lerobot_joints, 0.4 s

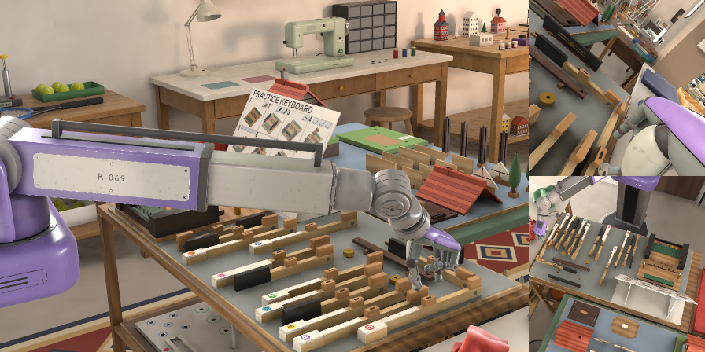R joints 28 83 187 25 -53 -43, 747 -280 84, 0 0 -100, 99 10 0, 19, tips 15 21 122, 15 74 123, 6 36 86, -9 31 79, -19 32 71. Torso joints 687. Base. Camera -64 -1280 714, 41 86 -31, 90 -44 -4
{"j1.pos": 27.6, "j2.pos": 82.9, "j3.pos": 186.9, "j4.pos": 24.6, "j5.pos": -53.4, "j6.pos": -43.1, "grip.pos": 20, "thumb_x.pos": 15.0, "thumb_y.pos": 21.2, "thumb_z.pos": 122.0, "index_x.pos": 15.0, "index_y.pos": 73.7, "index_z.pos": 123.2, "middle_x.pos": 6.5, "middle_y.pos": 36.1, "middle_z.pos": 86.4, "ring_x.pos": -9.2, "ring_y.pos": 31.4, "ring_z.pos": 78.7, "little_x.pos": -18.5, "little_y.pos": 31.8, "little_z.pos": 70.7, "t1.pos": 686.9, "forward.pos": 0.0, "left.pos": 0.0, "turn_left.pos": 0.0}

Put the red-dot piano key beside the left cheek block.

{"j1.pos": 27.5, "j2.pos": 80.0, "j3.pos": 192.1, "j4.pos": 25.6, "j5.pos": -50.7, "j6.pos": -44.6, "grip.pos": 20, "thumb_x.pos": 15.0, "thumb_y.pos": 20.6, "thumb_z.pos": 121.6, "index_x.pos": 15.3, "index_y.pos": 73.4, "index_z.pos": 123.2, "middle_x.pos": 6.5, "middle_y.pos": 36.2, "middle_z.pos": 86.5, "ring_x.pos": -9.3, "ring_y.pos": 31.4, "ring_z.pos": 78.3, "little_x.pos": -18.1, "little_y.pos": 32.0, "little_z.pos": 71.1, "t1.pos": 686.9, "forward.pos": 0.0, "left.pos": 0.0, "turn_left.pos": 0.0}
